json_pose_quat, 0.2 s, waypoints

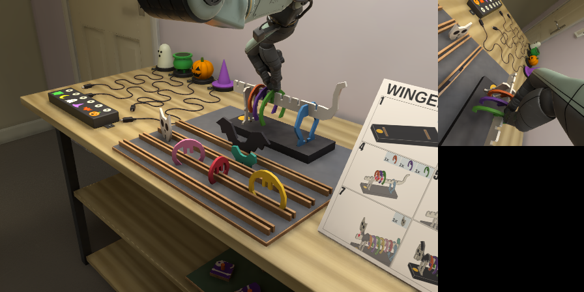R 620 431 149, 32 -3 -95, -16 98 -8, 0, tips 18 47 149, 23 60 150, 8 53 85, -14 49 76. Base. Camera 108 -402 464, 36 82 -44, 91 -41 -1
{"arm": {"position": [0.620, 0.431, 0.149], "rotation": [0.158, -0.083, 0.984, -0.027], "gripper": 0.000, "thumb": [0.018, 0.047, 0.149], "index": [0.023, 0.060, 0.150], "middle": [0.008, 0.053, 0.085], "ring": [-0.014, 0.049, 0.076]}, "base": [0.000, 0.000, 0.000]}

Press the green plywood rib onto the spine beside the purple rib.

{"arm": {"position": [0.618, 0.429, 0.148], "rotation": [0.156, -0.084, 0.984, -0.030], "thumb": [0.020, 0.041, 0.149], "index": [0.022, 0.071, 0.151], "middle": [0.008, 0.053, 0.088], "ring": [-0.014, 0.048, 0.079]}}
